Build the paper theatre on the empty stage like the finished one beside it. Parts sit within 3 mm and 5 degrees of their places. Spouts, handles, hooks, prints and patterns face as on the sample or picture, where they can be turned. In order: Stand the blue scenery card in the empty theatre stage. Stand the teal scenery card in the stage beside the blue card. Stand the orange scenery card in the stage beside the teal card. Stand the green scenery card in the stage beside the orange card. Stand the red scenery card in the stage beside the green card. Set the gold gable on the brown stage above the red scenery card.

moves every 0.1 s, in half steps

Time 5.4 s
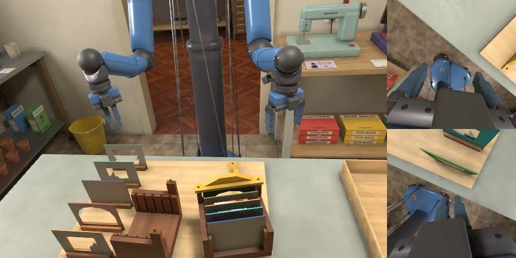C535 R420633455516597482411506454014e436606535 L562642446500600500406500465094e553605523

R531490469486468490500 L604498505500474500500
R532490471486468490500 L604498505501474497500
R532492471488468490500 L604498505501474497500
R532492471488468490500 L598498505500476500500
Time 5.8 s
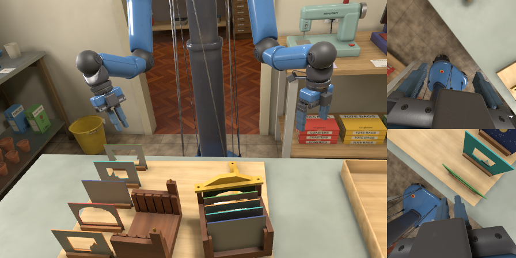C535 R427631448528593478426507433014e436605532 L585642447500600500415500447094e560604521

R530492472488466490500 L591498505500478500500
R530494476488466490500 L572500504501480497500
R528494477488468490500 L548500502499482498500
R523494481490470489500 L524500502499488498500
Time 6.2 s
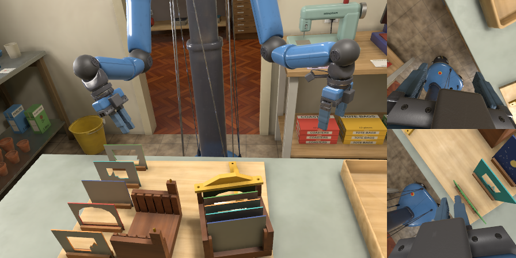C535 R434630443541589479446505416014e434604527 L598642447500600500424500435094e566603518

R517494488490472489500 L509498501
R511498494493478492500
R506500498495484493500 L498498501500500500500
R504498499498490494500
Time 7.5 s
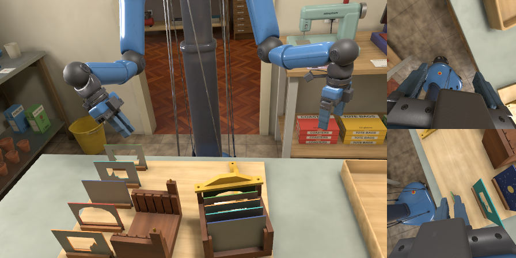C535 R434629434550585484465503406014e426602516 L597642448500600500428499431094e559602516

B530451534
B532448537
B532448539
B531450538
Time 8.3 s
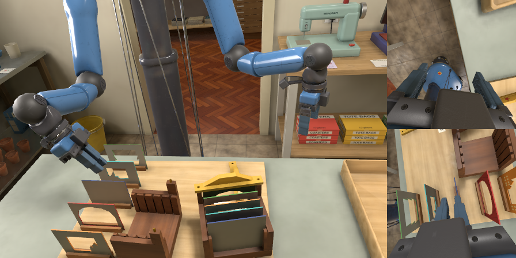C535 R421630398553585495485504401014e398602478 L578642444500600500443500418094e529602505

B505491507
hold
hold
hold
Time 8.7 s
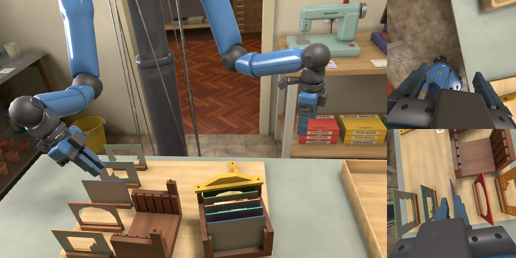C535 R422629397553585495486503401014e397602476 L577642445500600500444500417094e527602504

hold
hold
R493518492 B500500500
R493530492
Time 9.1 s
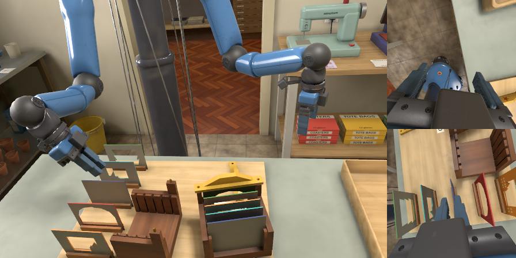C535 R421631396553585495486504401014e397602476 L577642445500600500444500417094e527602504

R497520497
hold
hold
R500500500
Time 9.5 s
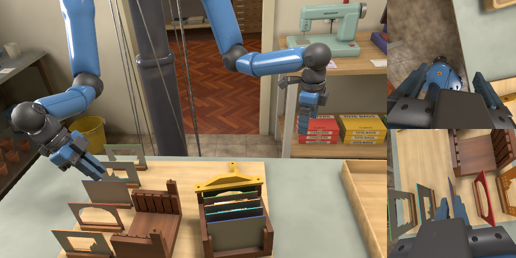C535 R421633396553585495486503401014e397602476 L578642445500600500444500417094e528602504

R499504498
R500512500
R503522503
R503528503
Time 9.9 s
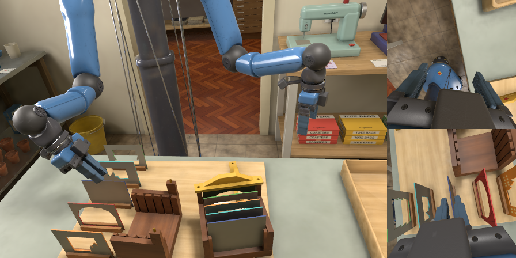C535 R421636396553585495486503401014e397603476 L577642445500600500444500417094e528602504

R501528502
R500524500
R498520501
R500512500
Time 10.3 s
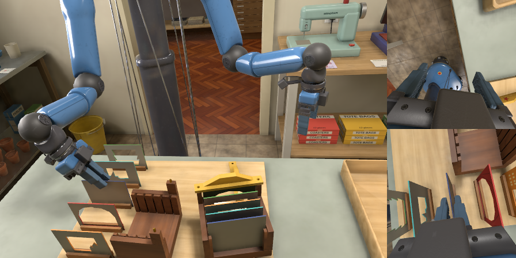C535 R422642396553585496486504401014e397603477 L578642445500600500444500417094e528602504

hold
hold
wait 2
R498498501500500500486
hold
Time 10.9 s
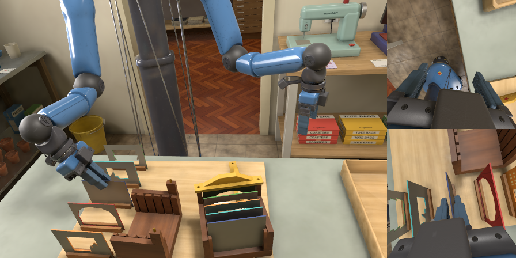C535 R422642396553585495486503401014e397603478 L578642445500600500444500417094e528602504

R500500500
hold
hold
hold
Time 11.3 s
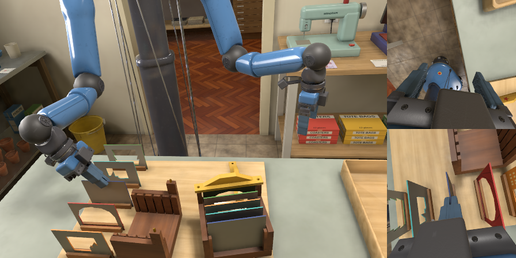C535 R422642396553585495486504401001e397603478 L578642445500600500444500417094e528602504

R500496500
R500480500
R499462498500502500500
R500450494501510502500
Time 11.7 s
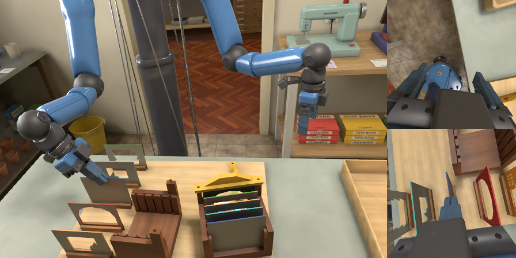C535 R422638396553585495485504401001e397603477 L578642445500600500444500417094e528602504

R501446491501520502500
R502450489498530501500
R503456486498534501500
R507460485500536500500
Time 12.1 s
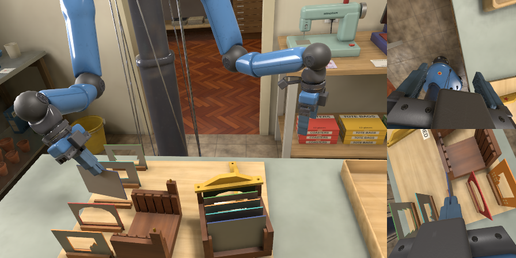C535 R422627393550585484466503406001e398603478 L578642445500600500444500417094e528602504

R511464483500538500500
R515464482498538501500
R520464480498538501500
R526464478498538501500
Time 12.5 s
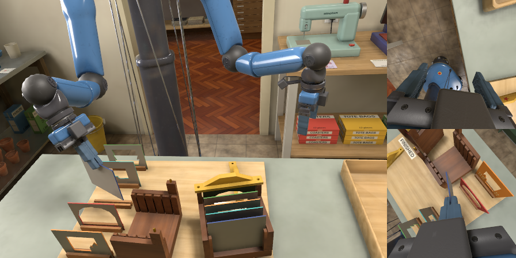C535 R425619389543585470440502420001e400604479 L578642445500600500444500417094e528602504

R528466477499538498500
R528472477499538498500
R528476477499538498500
R527480475497538499500
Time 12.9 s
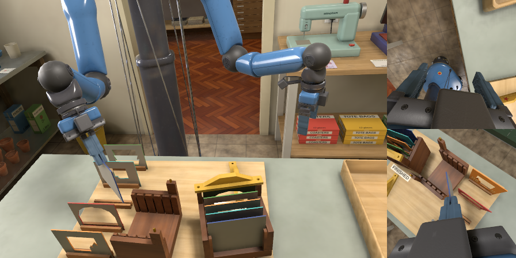C535 R431613384533585458419502441001e404603477 L578642445500600500444500417094e528602504

R527484475498538501500
R524486472500538500500
R523490470500538500500
R521494469498538501500
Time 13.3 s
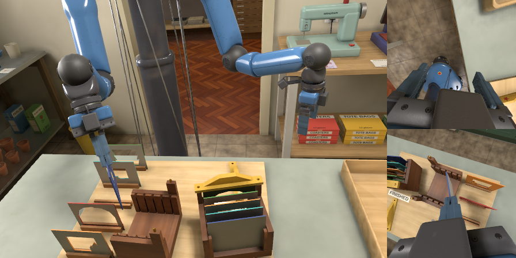C535 R437610377519585450406502467001e409601473 L578642445500600500444500417094e528602504

R517498470498538501500
R513498472500538500500
R512498474500536500500
R511500477501534502500
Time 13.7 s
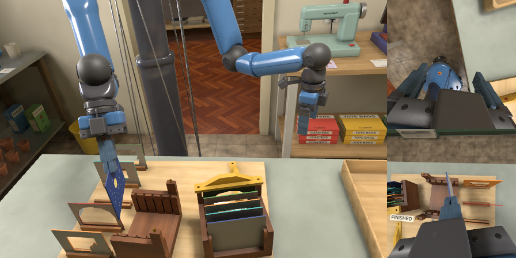C535 R440610371504585447400501495001e414598469 L578642445500600500444500417094e528602504

R508502482501534502500
R506506487498528501500
R503508490498520501500
R501506496
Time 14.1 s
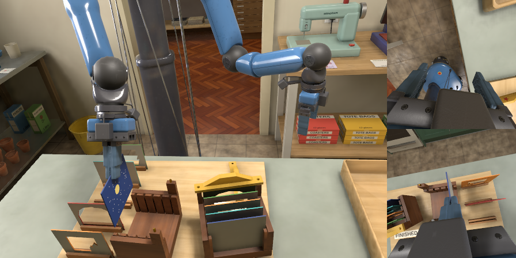C535 R442611368491584447401500517001e418595466 L578642445500600500444500417094e528602504

hold
R499498503500500500500
hold
R500502500
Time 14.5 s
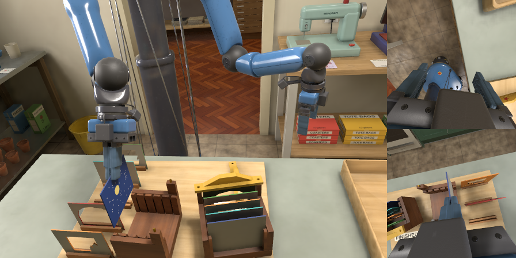C535 R442611368491584447402500518001e419595465 L578642445500600500444500417094e528602504

R501512502
R499524504502500499500
R499530503
R501530502
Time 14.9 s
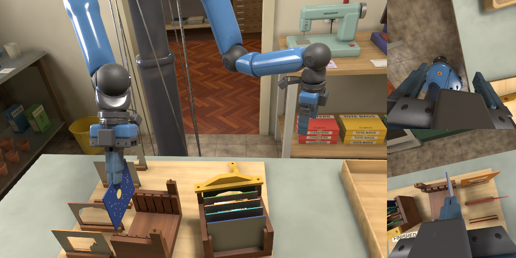C535 R442616368491585448402500517001e418596467 L578642445500600500444500417094e528602504

R501524502
R500518500
R500522500
R501530502
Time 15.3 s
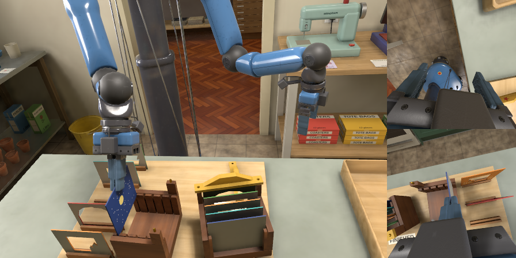C535 R442621368491585448402500517001e417597468 L578642445500600500444500417094e528602504

R499538503
R498546501
R500546500
R501542502
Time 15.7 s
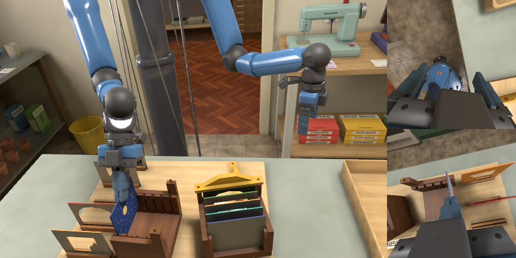C535 R442631368491585448402500518001e417598470 L578642445500600500444500417094e528602504

R499534503
R499524503
R500512500
hold
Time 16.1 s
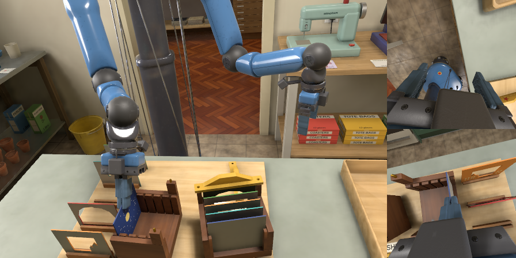C535 R442636368491585448402500518001e416599472 L578642445500600500444500417094e528602504

hold
hold
R500502500503500501513
hold
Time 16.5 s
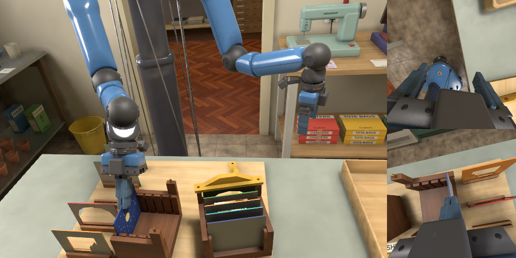C535 R442636368491585448402500518001e416599471 L578642445500600500444500417094e528602504

hold
hold
hold
R498500501
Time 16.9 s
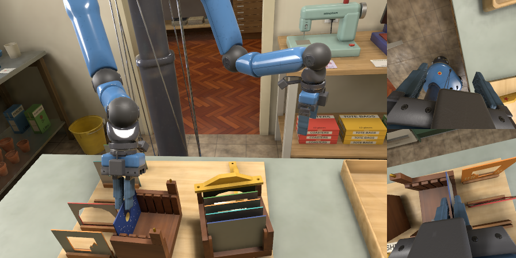C535 R442637368491585448402500518014e416599471 L578642445500600500444500417094e528602504

R498496501
R501478502
R501460502
R501458502499492498500
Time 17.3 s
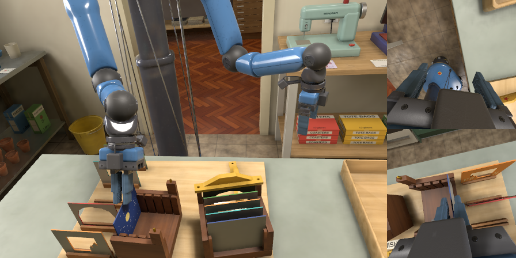C535 R442631368491585448401500517014e417598471 L578642445500600500444500417094e528602504

R501468504499482498500
R498476511500474500500
R497480520500468500500
R495486527499466498500
